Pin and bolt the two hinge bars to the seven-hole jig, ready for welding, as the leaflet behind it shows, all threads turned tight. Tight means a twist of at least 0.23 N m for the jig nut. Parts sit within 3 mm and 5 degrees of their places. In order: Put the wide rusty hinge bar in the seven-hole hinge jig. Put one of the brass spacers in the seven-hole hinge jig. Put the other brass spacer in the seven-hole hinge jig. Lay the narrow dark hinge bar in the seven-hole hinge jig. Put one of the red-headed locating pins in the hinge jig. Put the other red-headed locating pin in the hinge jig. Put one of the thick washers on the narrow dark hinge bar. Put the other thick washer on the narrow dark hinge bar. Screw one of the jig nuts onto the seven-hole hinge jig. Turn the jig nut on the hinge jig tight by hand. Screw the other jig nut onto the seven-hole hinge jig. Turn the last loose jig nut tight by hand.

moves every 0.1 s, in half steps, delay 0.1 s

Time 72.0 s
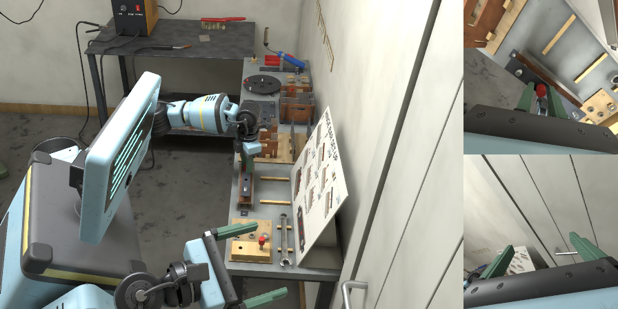C538 R518642364592507539536528411110e453681280 L515731531501600501540500408028e439689541

L504444469
L507462440500502500500
L511488414500506500500
L513502403
L513502400500504500500e531492468
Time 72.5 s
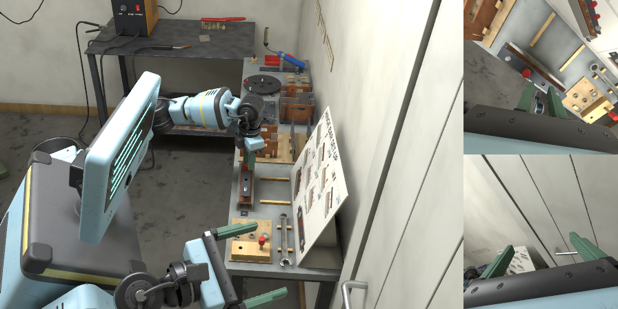C538 R518643364592507539536528411110e453681280 L517722515501600501538500407028e445685536

L512500401500506500500e532486464
L512500401499506502500
L513502403499506502500
L513502403500506500500
L512500401500506500500
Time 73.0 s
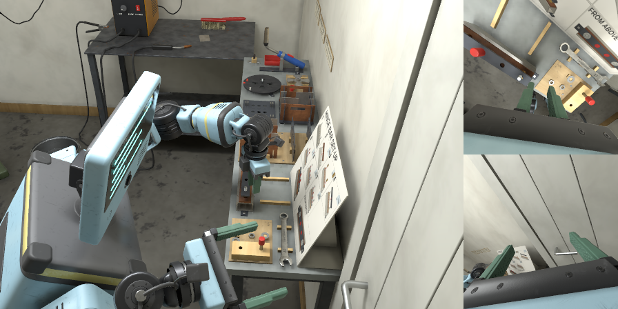C538 R518643364592507539536528411110e453681280 L520722488500600501533501406028e454683524

L513500400499504502500
L515500401499504502500
L512504404500506500500
L511512414500506500500
L509522429498504499500
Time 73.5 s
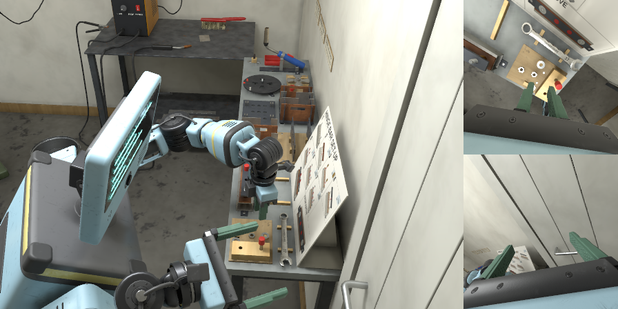C538 R518643364592507539536528411110e453681280 L523723461500600501528501404028e464682506

L506528457498504499500
L502528486
L500518497
hold
hold
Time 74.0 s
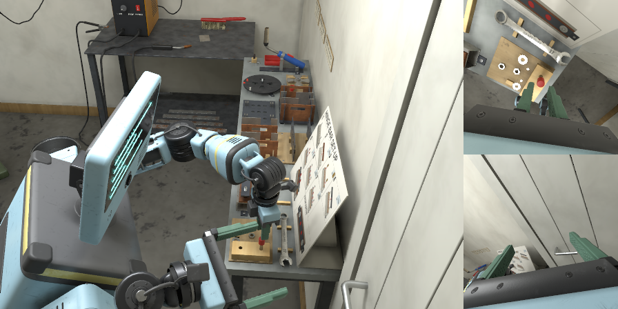C538 R518643364592507539536528411110e453681280 L524729453500600500526500403028e466685503

hold
L502514501
L500528500499502502500
L499534502
L499530502
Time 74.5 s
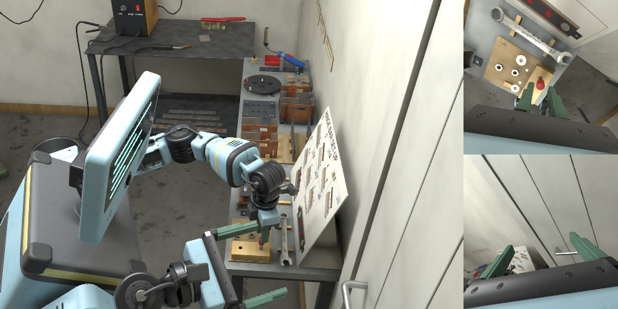C538 R518643364592507539536528411110e453681280 L524733453500600500525500403028e466687504

L500526500
L500520500
L500510500
hold
L500500500500500500473
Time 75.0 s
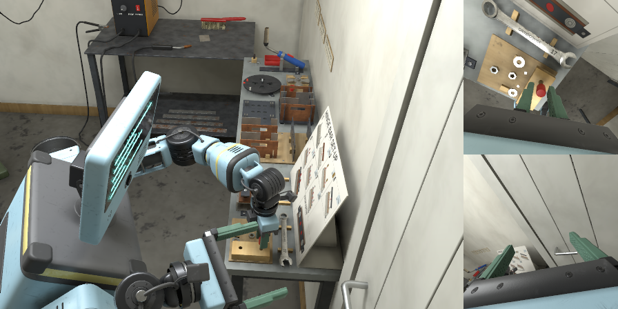C538 R518643364592507539536528411110e453681280 L524738453500600499525500403028e466690505

hold
hold
hold
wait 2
L500484500
L500468500
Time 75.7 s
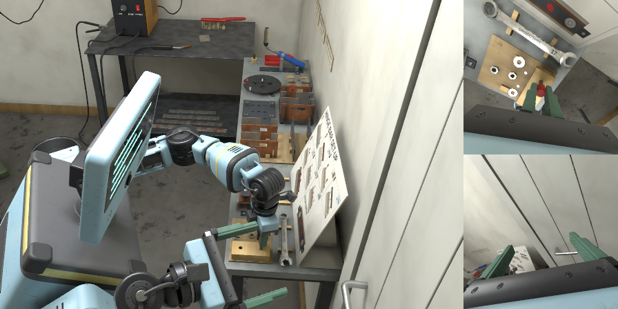C538 R518643364592507539536528411110e453681280 L524737453499600500525500403017e466689505

L500458500
L499456504
L495454524
L492454552501498498500
L487464579
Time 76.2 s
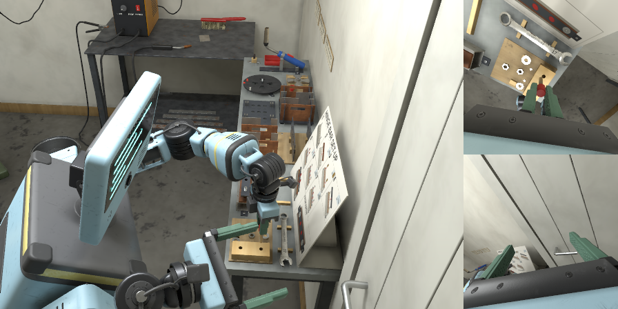C538 R518643364592507539536528411110e453681280 L523725459500600500526500403017e464683507

L484476597500498500500
L483482605499496502500
L483482605
L483482605502498501500e456490557
L483482605502496501500
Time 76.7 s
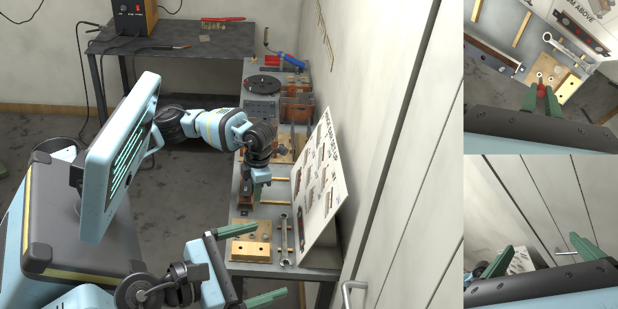C538 R518643364592507539536528411110e453681280 L519719487500600500528500404017e453682525

L483480605
L484482603500496500500
L484488597
L486494586
L491510556500498500500
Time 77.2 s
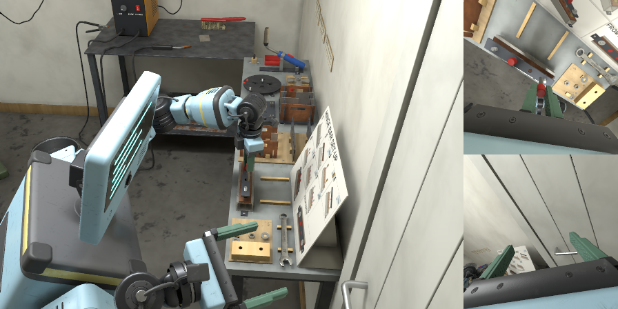C538 R518643364592507539536528411110e453681280 L515715514499600499531500405017e444682536

L496524526
L499520507503498500500
L502506501
hold
hold
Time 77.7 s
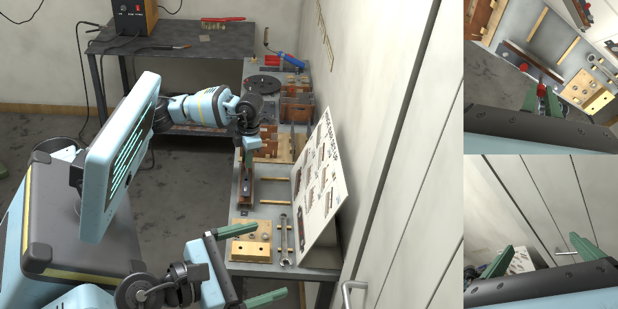C538 R518643364592507539536528411110e453681280 L514719518499600500532501405017e442683538

hold
L498504499
L498508499497500500500
L500510500
L500510500
L500512500
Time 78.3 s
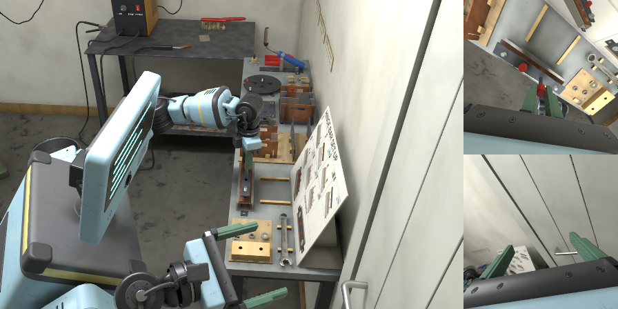C538 R518643364592507539536528411110e453681280 L514721518499600499532499405017e442684538

L500512500
L500512500
L500510500
L500516500
L500520500
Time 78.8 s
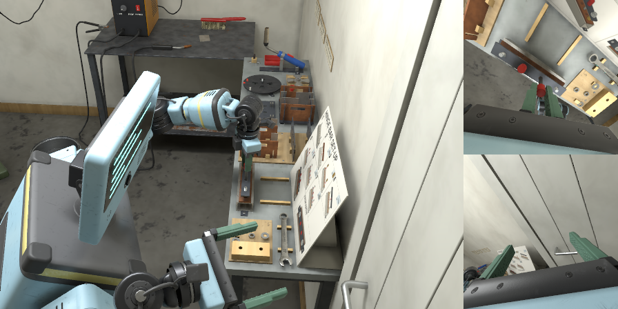C538 R518642364592507539536528411110e453681280 L514722518500600500532500405017e442685539

L500524500
L500526500
L500528500
L500528500
L500528500
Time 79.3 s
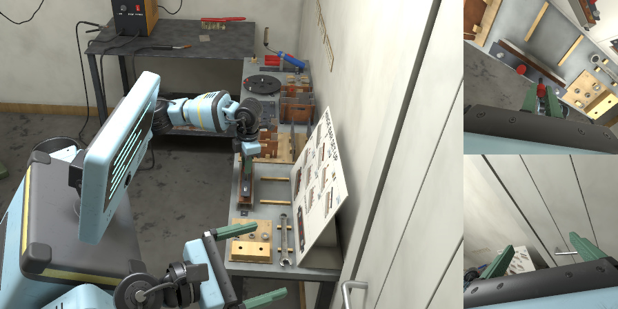C538 R518643364592507539536528411110e453681280 L514725518500600500532500405017e441687539

L500528500
L500528500
L500528500
L500528500
L500528500
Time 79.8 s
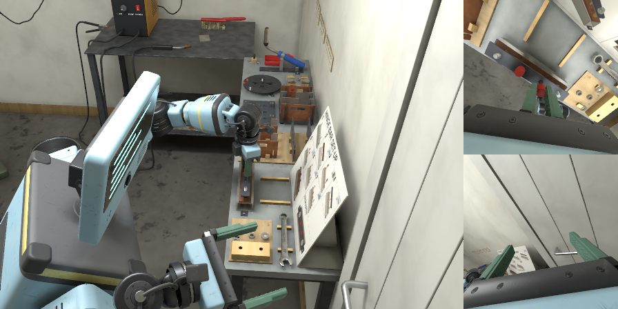C538 R518643364592507539536528411110e453681280 L514728518500600499532499405017e441688540

L498528499
L498528499
L500528500
L501528498
L501532498
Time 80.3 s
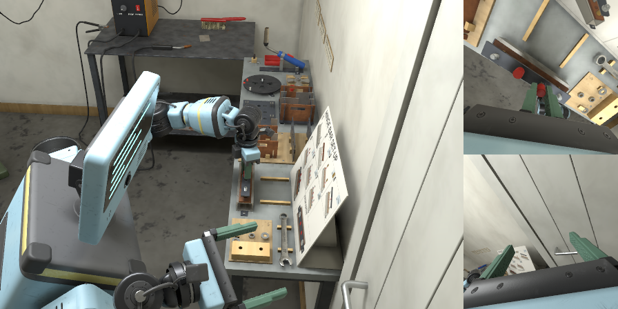C538 R518642364592507539536528411110e453681280 L514731518500600500532500405017e441690540

L501530498
L498528499
L498528499
L500528500
L500528500
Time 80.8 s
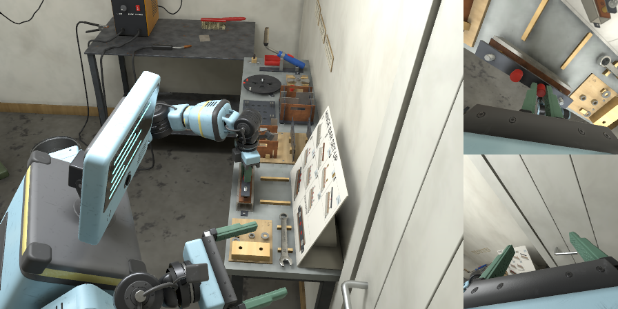C538 R518642364592507539536528411110e453681280 L514734518500600500532500405017e441691541

L500532500
hold
hold
L498516499
L498504499500500500511
L498500499
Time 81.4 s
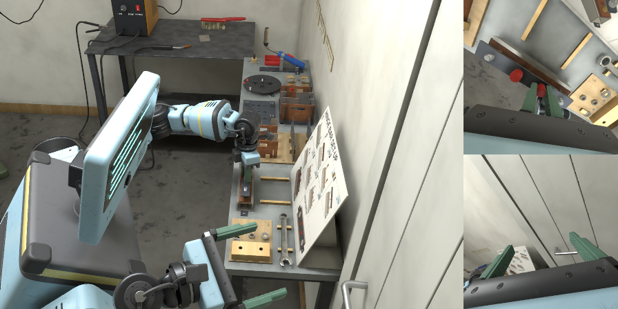C538 R518643364592507539536528411110e453681280 L514734518500600500532500405019e441691541

hold
hold
L500496500
L502480501e500484497
L501460498500500500508
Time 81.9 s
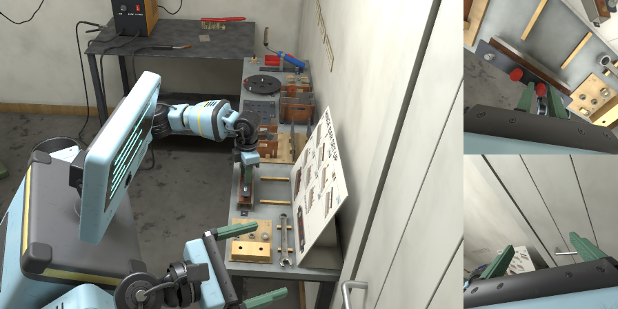C538 R518642364592507539536528411110e453681280 L514732518500600500532499405028e441690541

L498452490500496500500
L494458476500488500500
L493480454500478500500
L491506434500468500500
L489518424499464502500
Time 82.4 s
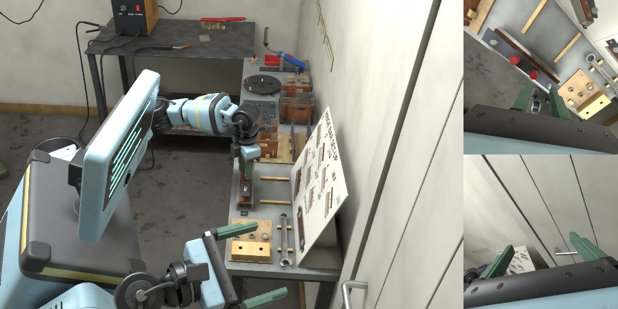C538 R518643364592507539536528411110e453681280 L512725508501600500547499412036e442686538

L489520421499462502500
L489520421499462502500
L488520423500462500500e521494479
L488518423500462500500
L488518423499462502500
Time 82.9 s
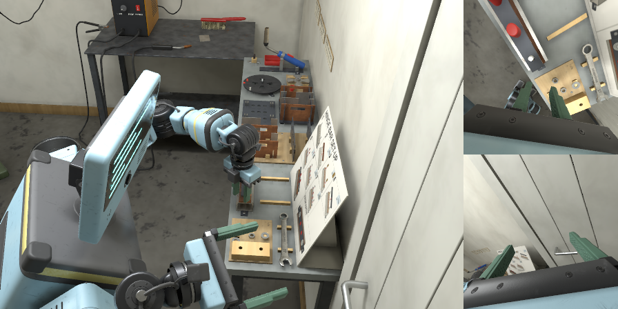C538 R518643364592507539536528411110e453681280 L509730487501600500575499434036e447686533

L488518423499462502500
L489520424500462500500
L491526431500462500500
L492534442499462502500
L495536466499470502500
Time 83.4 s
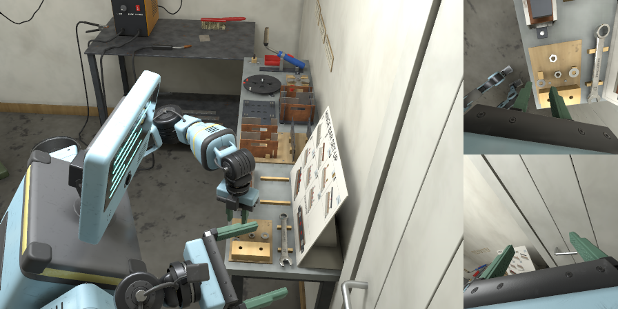C538 R518643364592507539536528411110e453681280 L506737467501600500593499464036e454687525

L498534485500478500500
L498520496500488500500
L500506500
hold
L500500500
L500504500500500500497
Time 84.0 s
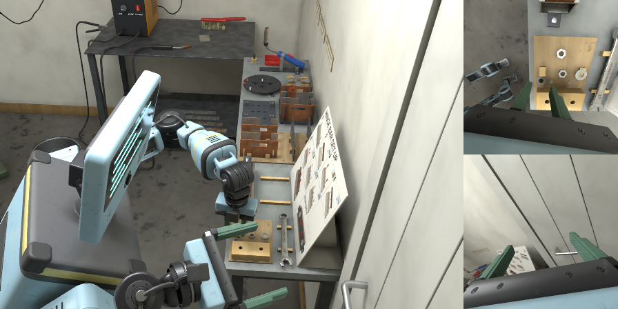C538 R518643364592507539536528411110e453681280 L506741465501600500597499474036e455689525

L500516500
L502530501
L502536501
L500536500
L500526500
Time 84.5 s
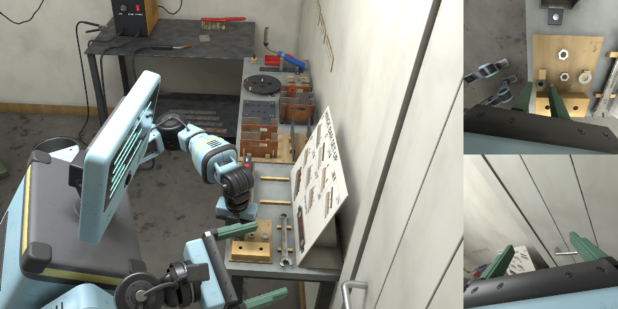C538 R518643364592507539536528411110e453681280 L506748465501600500597499474033e456692525

L500516500
L500508500
L500504500
hold
L500504500502500501468
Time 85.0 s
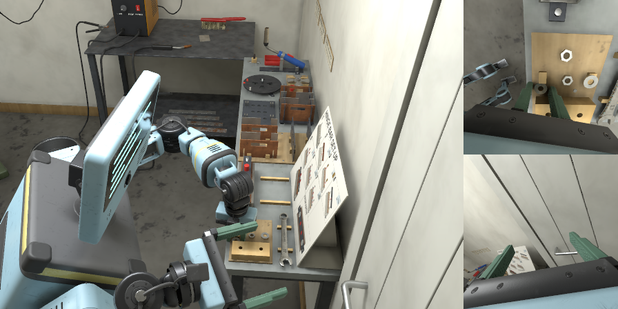C538 R518643364592507539536528411110e453681280 L506751465501600500597499474032e456693525

hold
hold
hold
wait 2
L500484500
L500460500e497472497
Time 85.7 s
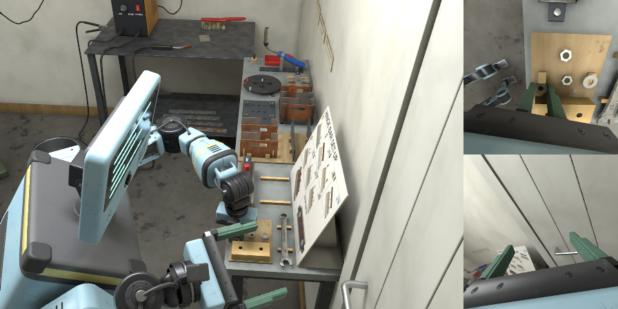C538 R518643364592507539536528411110e453681280 L506749465500600500597500474024e456693525

L500434503
L502422513498502499500
L504434544500512500500
L508452576500524500500
L510472594500528500500
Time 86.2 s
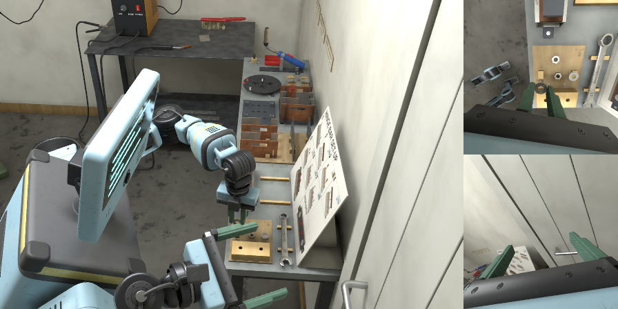C538 R518643364592507539536528411110e453681279 L507733474501600500594499465024e452685529

L511482600500528500500
L512488601500530500500
L512488601500530500500
L511488603500530500500
L511488603501530498500
